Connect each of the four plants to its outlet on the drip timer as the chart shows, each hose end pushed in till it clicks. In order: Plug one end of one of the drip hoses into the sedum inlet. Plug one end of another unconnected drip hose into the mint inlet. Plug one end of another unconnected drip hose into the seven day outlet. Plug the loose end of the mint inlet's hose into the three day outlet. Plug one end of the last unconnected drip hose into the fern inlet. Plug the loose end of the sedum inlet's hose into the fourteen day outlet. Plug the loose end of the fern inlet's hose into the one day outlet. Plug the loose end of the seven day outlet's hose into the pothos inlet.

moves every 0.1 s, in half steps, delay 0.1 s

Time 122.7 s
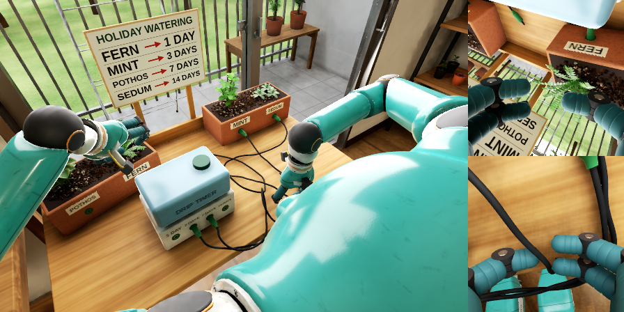C544 R539651359500600500593500536009t500486630i512513631m488513630e601591401 L439599361501573568423544455026t500522630i512479630m488479630e413586257

Rt500505500i500495500m500495500
hold
Ri500495500m500495500
Rt500504500i500495500m500494500
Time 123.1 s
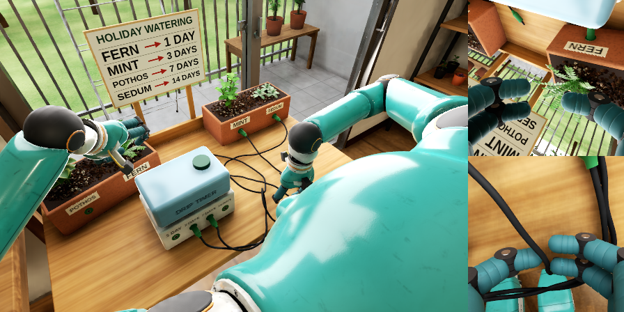C544 R539651359500600500593500536003t500489630i512509631m488510631e601591401 L439599361501573568423544455026t500522630i512479630m488479630e413586257

Rt500504500i500495500
Rt500504500i500495500m500494499
Rt500500499i500494500m500498499
Rt500506496i500496497m500493496
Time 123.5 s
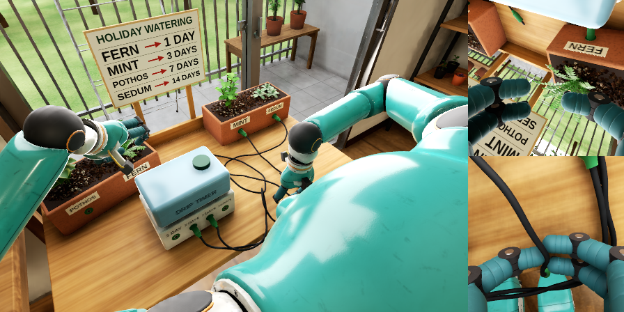C544 R539651359500600500593500536000t500491631i512505632m488508633e601591401 L439599361501573568423544455026t500522630i512479630m488479630e413586257

Rt500512491i500491493m500488492
Rt500518487i500488490m500484489
hold
Ri500492494m500485491
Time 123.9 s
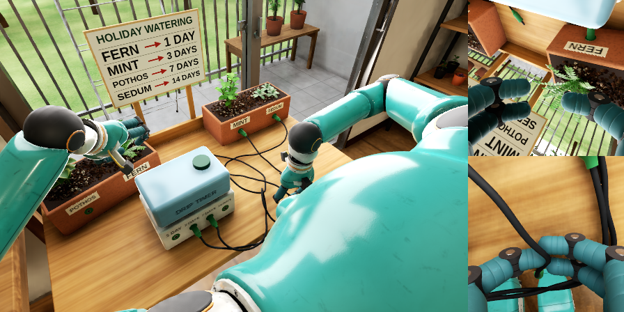C544 R539651359500600500593500536000t500492630i512502630m488507631e601591401 L439599361501573568423544455026t500522630i512479630m488479630e413586257

Rt500513490i500494496
hold
hold
hold
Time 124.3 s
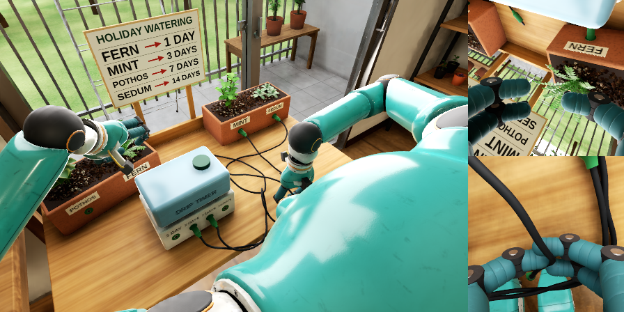C544 R539651359500600500593500536000t500495628i512497627m488507630e601591401 L439599361501573568423544455026t500522630i512479630m488479630e413586257

hold
hold
hold
R499502496m500485492
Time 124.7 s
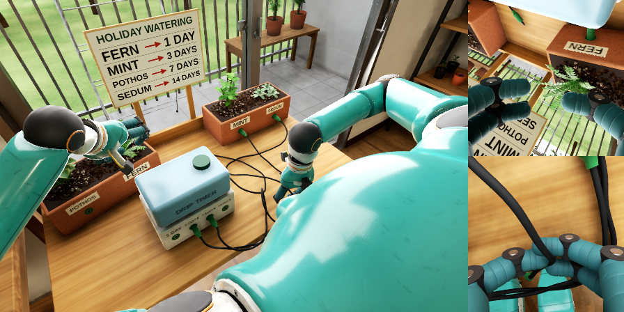C544 R539651359500600500593500536000t500495628i512497627m488507630e601591401 L439599361501573568423544455026t500522630i512479630m488479630e413586257

R500506490t500509493i500499498m500489494
R501508486t500498499i500510502m500500499
R501506486t500488502i500515502m500509500
R503504488t500486502i500520504m500512501
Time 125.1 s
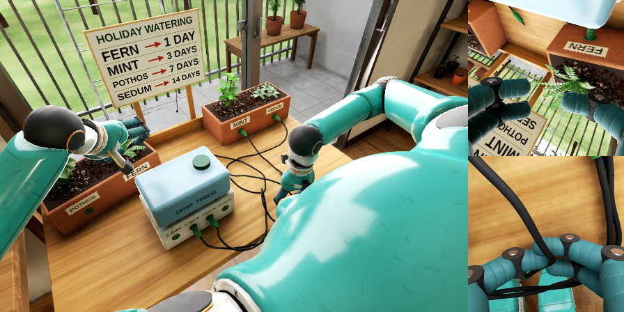C544 R539652357500600500593500536000t500495628i512498627m488507630e600592400 L439599361501573568423544455026t500522630i512479630m488479630e413586257

R505502489t500485502i500519503m500513501
Rt500493501i500510502m500507501
Rt500498500i500503500m500502500
Rt500501500m500499500
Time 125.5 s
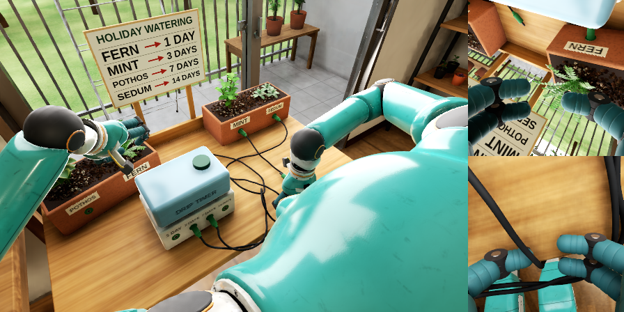C544 R540652355500600500593500536022t500480630i512519631m488519631e600593400 L439599361501573568423544455026t500522630i512479630m488479630e413586257

Ri500499500
hold
hold
hold
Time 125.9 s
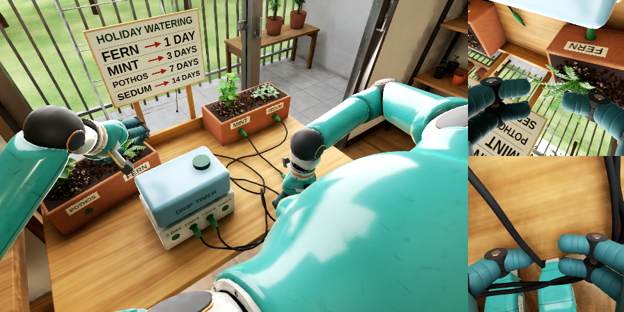C544 R540652355500600500593500536021t500480630i512518630m488518630e600593400 L439599361501573568423544455026t500522630i512479630m488479630e413586257

hold
hold
hold
hold
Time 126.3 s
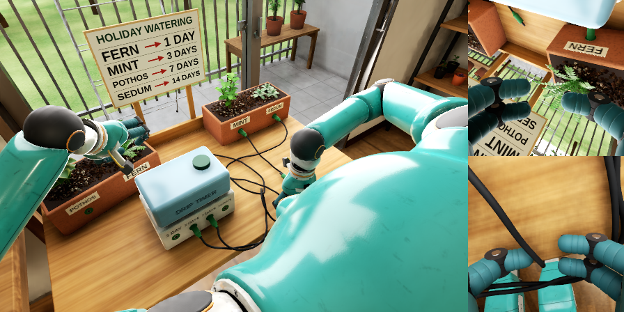C544 R540652355500600500593500536020t500481630i512518631m488518630e600593400 L439599361501573568423544455026t500522630i512479630m488479630e413586257

hold
hold
R487498501500498500500
R476494505502496500500
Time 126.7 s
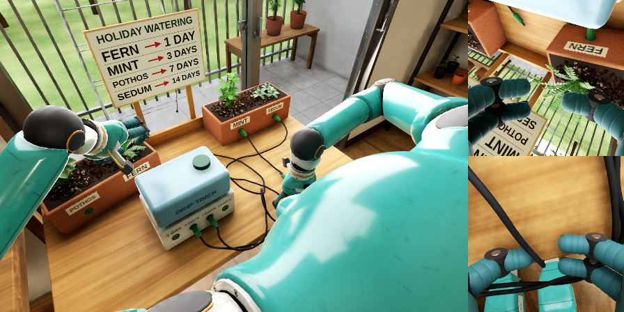C544 R540652355500600500593500536020t500481630i512518631m488518630e600593400 L439599361501573568423544455026t500522630i512479630m488479630e413586257

R473488512503494503500
R477484517505494503500
R487488511
R495496505502500500500
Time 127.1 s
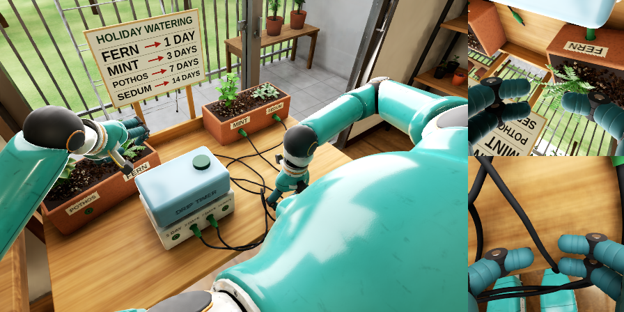C544 R535650357499600502592500540020t500481630i512518631m488518630e595592401 L439599361501573568423544455026t500522630i512479630m488479630e413586257

hold
R500500500
Rt500504500i500496500m500496500
Rt500505500i500495500m500495500
Ri500495500m500495500
